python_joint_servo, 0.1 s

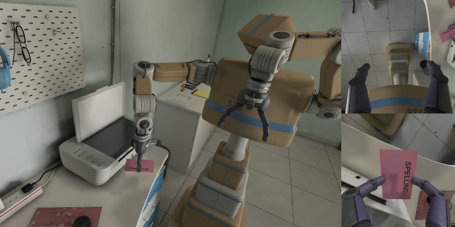R joints 92 46 -107 91 -73 0 104, 410 -361 883, 2 0 -100, 86 51 1, 57, tips 0 -37 139, 0 37 141. L joints 152 -15 -126 77 -43 68 -76, 347 -3 1188, 0 0 -100, 0 -100 0, 126, tips 0 75 146, 0 -74 147. Torso joints 534. Camera 946 -9 1519, -80 -35 -49, -46 88 12
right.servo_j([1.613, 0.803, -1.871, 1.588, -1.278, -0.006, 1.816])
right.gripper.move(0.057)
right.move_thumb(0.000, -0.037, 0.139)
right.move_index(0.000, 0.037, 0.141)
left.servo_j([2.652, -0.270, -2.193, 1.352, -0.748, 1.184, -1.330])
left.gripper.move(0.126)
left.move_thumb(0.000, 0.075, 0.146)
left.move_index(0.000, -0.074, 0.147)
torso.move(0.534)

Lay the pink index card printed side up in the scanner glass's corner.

right.servo_j([1.795, 0.868, -2.007, 1.772, -1.278, 0.071, 1.743])
right.gripper.move(0.042)
right.move_thumb(0.000, -0.032, 0.138)
right.move_index(0.000, 0.029, 0.139)
left.servo_j([2.654, -0.270, -2.193, 1.350, -0.749, 1.185, -1.332])
torso.move(0.533)
